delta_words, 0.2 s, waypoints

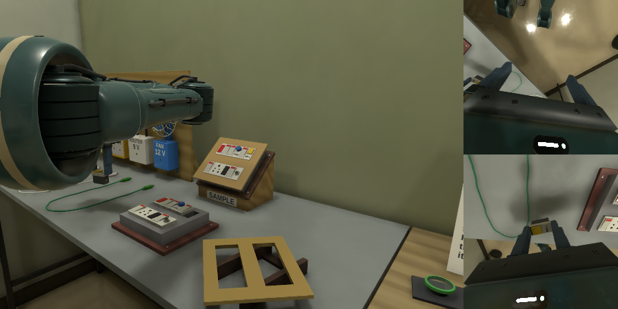R -352 224 797, -1 100 1, 93 1 -37, 41. L -587 88 616, 0 100 0, -100 0 -1, 110. Base. Camera 1116, 0 22 97, 100 0 0

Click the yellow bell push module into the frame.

R right 114 up 2 near 56 tipnear 1 cw 46 close 10 L right 0 tipaway 0 B500500500
